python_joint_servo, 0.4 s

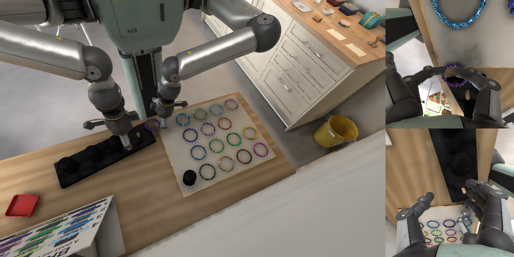R joints 120 40 -120 125 -70 12 -7, 436 -195 123, 0 -1 -100, -100 3 0, 67, tips 0 -42 145, 23 40 147, 0 43 147, -23 40 147. L joints 96 12 -107 115 -63 4 1, 353 -40 36, -14 -14 -98, 97 -21 -11, 17, tips 0 18 129, 23 -102 129, 0 -16 130, -23 -103 129. Torso joints 743. Base. Camera 780 -141 713, -42 28 -86, 40 91 9
right.servo_j([2.089, 0.697, -2.099, 2.179, -1.215, 0.217, -0.130])
right.gripper.move(0.067)
right.move_thumb(0.000, -0.042, 0.145)
right.move_index(0.023, 0.040, 0.147)
right.move_middle(0.000, 0.043, 0.147)
right.move_ring(-0.023, 0.040, 0.147)
left.servo_j([1.672, 0.202, -1.871, 2.005, -1.103, 0.078, 0.013])
left.gripper.move(0.017)
left.move_thumb(0.000, 0.018, 0.129)
left.move_index(0.023, -0.102, 0.129)
left.move_middle(0.000, -0.016, 0.130)
left.move_ring(-0.023, -0.103, 0.129)
torso.move(0.743)
base.move(0.000, 0.000, 0.000)

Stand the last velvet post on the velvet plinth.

right.servo_j([2.015, 0.436, -2.052, 1.874, -1.189, 0.297, 0.074])
right.gripper.move(0.066)
right.move_thumb(0.000, -0.043, 0.144)
right.move_middle(0.000, 0.042, 0.147)
right.move_ring(-0.023, 0.041, 0.147)
left.servo_j([1.732, 0.213, -1.927, 1.957, -1.143, 0.164, -0.266])
left.move_middle(0.000, -0.017, 0.130)
left.move_ring(-0.023, -0.102, 0.129)
